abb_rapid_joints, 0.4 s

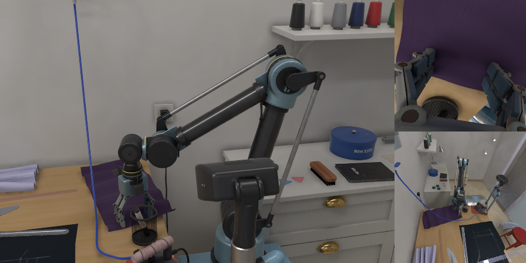R joints -79 -14 122 -1 90 -122, 330 351 814, 0 0 -100, 35 -94 0, 91. Camera -948 436 1636, 90 -21 -37, -22 -97 1
MoveAbsJ [-78.6,-13.6,121.9,-0.9,89.9,-121.7], vmax, fine, tool0;
g_MoveTo 90.7;

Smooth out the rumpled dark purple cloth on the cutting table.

MoveAbsJ [-81.2,-13.9,122.4,-0.7,90.1,-122.6], vmax, fine, tool0;
g_MoveTo 89.6;
